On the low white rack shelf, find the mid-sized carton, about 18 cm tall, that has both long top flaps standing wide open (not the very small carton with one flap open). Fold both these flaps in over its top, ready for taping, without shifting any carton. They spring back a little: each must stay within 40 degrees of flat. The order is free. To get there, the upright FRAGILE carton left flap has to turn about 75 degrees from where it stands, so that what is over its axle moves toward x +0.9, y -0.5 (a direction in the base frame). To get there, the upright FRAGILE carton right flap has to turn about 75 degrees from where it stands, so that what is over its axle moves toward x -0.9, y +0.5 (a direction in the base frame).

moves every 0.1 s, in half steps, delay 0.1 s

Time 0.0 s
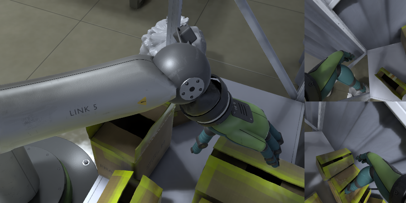C550 R536622328499600500600501503096t515488623i521606624m504606625r487607622l472604602e432567298 L542612444499600500400499496096t515512623i521394624m504394625r487393622l472396602e436566464

hold
R492508509499496502500
R479520524498488506500
R465534541497480510500
R456544552497474513500
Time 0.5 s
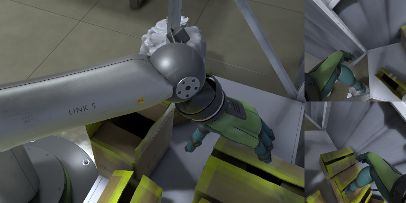C550 R533625331497600498600504509096t515488623i521606624m504606625r487607622l472604602e431568298 L542612444499600500400499496096t515512623i521394624m504394625r487393622l472396602e436566464

R448552561497472516500
R448552561495470515500
R448552561494470516500
R448550561496470517500
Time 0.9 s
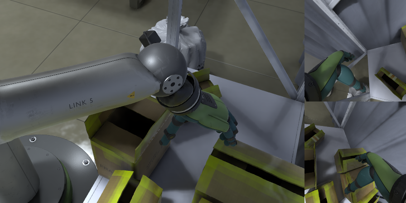C550 R521636343486599493594515530096t515488623i521606624m504606625r487607622l472604602e431568301 L542612444499600500400499496096t515512623i521394624m504394625r487393622l472396602e436566464

R449548559497472516500
R454546553497474513500
R462536544497480510500
R474524530498486509500
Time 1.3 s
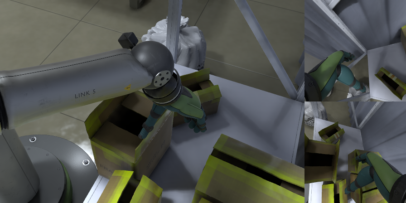C550 R510646356477596486584527548096t515488623i521606624m504606625r487607622l472604602e432569306 L542612444499600500400499496096t515512623i521394624m504394625r487393622l472396602e436566464

R486514517499492504500
R495506506
hold
hold
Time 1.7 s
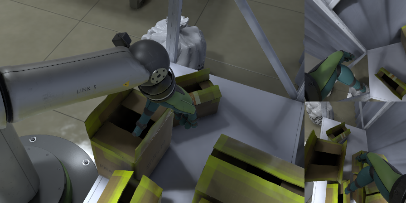C550 R507649359476596484580529552096t515488623i521606624m504606625r487607622l472604602e433569309 L542612444499600500400499496096t515512623i521394624m504394625r487393622l472396602e436566464

R500502500
R489522507
R477542515
R466548524
R459542526
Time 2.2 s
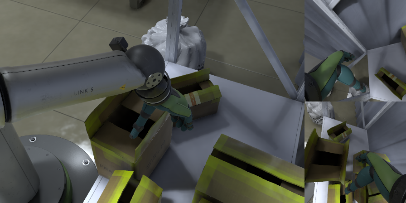C550 R505653360475596484580529552096t515488623i521606624m504606625r487607622l472604602e432570311 L542612444499600500400499496096t515512623i521394624m504394625r487393622l472396602e436566464

R450534531
R447526534
R451530529
R457538526
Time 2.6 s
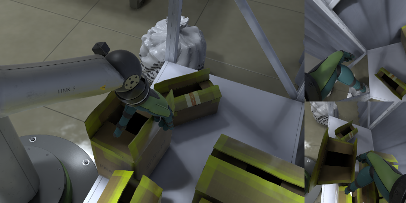C550 R494661367476596484580529552096t515488623i521606624m504606625r487607622l472604602e426572315 L542612444499600500400499496096t515512623i521394624m504394625r487393622l472396602e436566464

R469538518
R478528513
R477498515
R467468520
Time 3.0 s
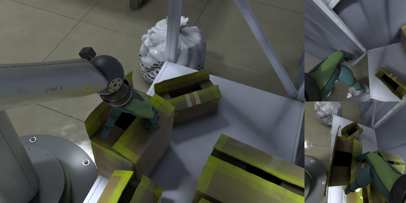C550 R487669371476596484580529552096t515488623i521606624m504606625r487607622l472604602e423573319 L542612444499600500400499496096t515512623i521394624m504394625r487393622l472396602e436566464

R455444525
R443434533
R434436541
R427448545
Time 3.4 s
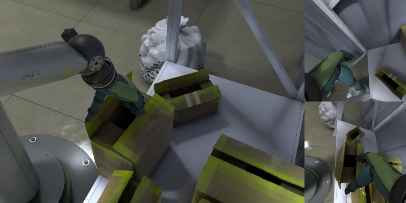C550 R478658377476596484580529552096t515488623i521606624m504606625r487607622l472604602e412575316 L542612444499600500400499496096t515512623i521394624m504394625r487393622l472396602e436566464

R419468549e448502508
R416488552
R423508547
R436522540
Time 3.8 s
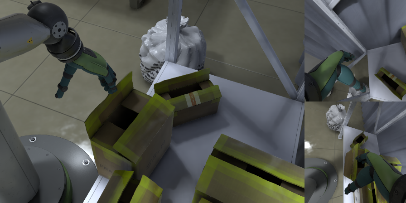C550 R460651387476596484580529552096t515488623i521606624m504606625r487607622l472604602e400576318 L542612444499600500400499496096t515512623i521394624m504394625r487393622l472396602e436566464

R465532523
R496534505
R524530484
R545524472
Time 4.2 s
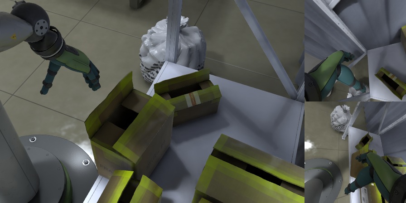C550 R452657393476596484580529552096t515488623i521606624m504606625r487607622l472604602e396576323 L542612444499600500400499496096t515512623i521394624m504394625r487393622l472396602e436566464

R556520466
R557520464
R550528469
R545536472
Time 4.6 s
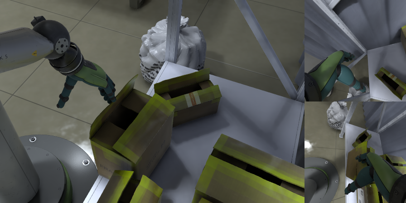C550 R463661386476596484580529552096t515488623i521606624m504606625r488607622l472604602e404576321 L542612444499600500400499496096t515512623i521394624m504394625r487393622l472396602e436566464

R534536482
R522530487
R508518494
R503506497
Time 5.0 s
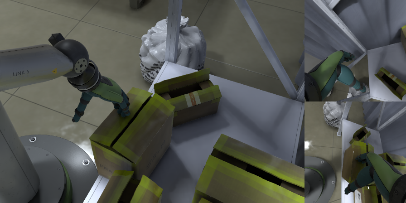C550 R470669381476596484580529552096t515488623i521606624m504606625r488607622l472604602e411575322 L542612444499600500400499496096t515512623i521394624m504394625r487393622l472396602e436566464

hold
hold
R498478499
R495456496
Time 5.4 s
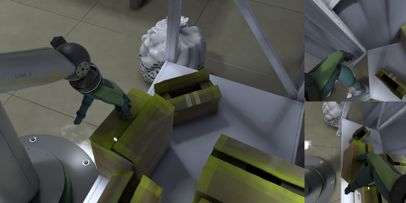C550 R471670381476596484580529552096t515488623i521606624m504606625r488607622l472604602e412575322 L542612444499600500400499496096t515512623i521394624m504394625r487393622l472396602e436566464

R488436490
R482424484
R471420475
R466424469e465494446
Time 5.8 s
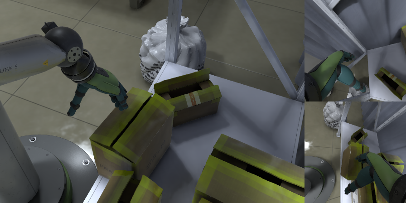C550 R468657379476596484580529552096t515488623i521606624m504606625r488607622l472604602e406576315 L542612444499600500400499496096t515512623i521394624m504394625r487393622l472396602e436566464

R466434469
R467444471
R474460478
R483476483
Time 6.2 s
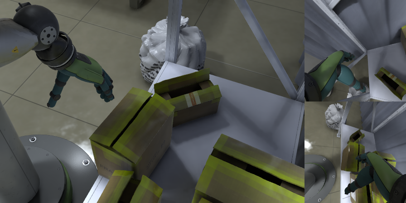C550 R461642373476596484580529552096t515488623i521606624m504606625r488607622l472604602e398574305 L542612444499600500400499496096t515512623i521394624m504394625r487393622l472396602e436566464

R491490492
hold
hold
hold
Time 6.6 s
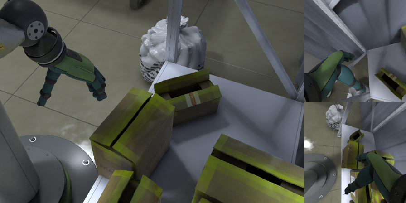C550 R459638370476596484580529552096t515488623i521606624m504606625r488607622l472604602e395573302 L542612444499600500400499496096t515512623i521394624m504394625r487393622l472396602e436566464

hold
hold
hold
hold
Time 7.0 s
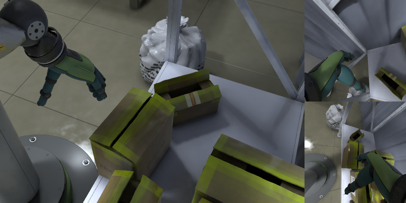C550 R459638370476596484580529552096t515488623i521606624m504606625r488607622l472604602e396573302 L542612444499600500400499496096t515512623i521394624m504394625r487393622l472396602e436566464

hold
hold
hold
hold
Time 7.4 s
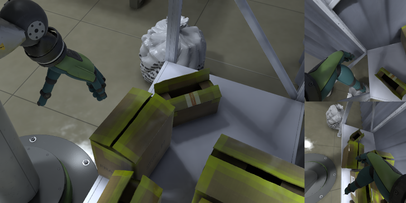C550 R459638370476596484580529552096t515488623i521606624m504606625r488607622l472604602e396573302 L542612444499600500400499496096t515512623i521394624m504394625r487393622l472396602e436566464

done
